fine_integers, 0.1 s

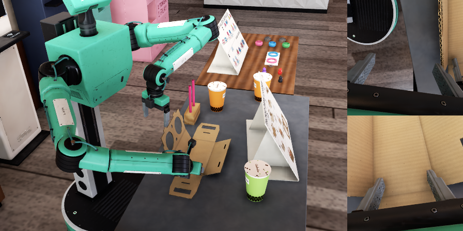R 617 -101 18, -19 70 -69, 97 26 0, 74. L 418 -55 170, -7 0 -100, 99 -11 -7, 101. Base. Camera 1228 -1093 1028, -48 69 -54, 84 54 -5
61690,-10112,1787,-14792,-19266,-6312,7400,41837,-5475,17003,-23039,-20687,812,10107,0,0,0

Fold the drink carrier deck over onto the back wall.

61546,-10152,699,-14878,-19364,-6163,7400,45959,-4361,17624,-23227,-20853,428,10180,7,5,4
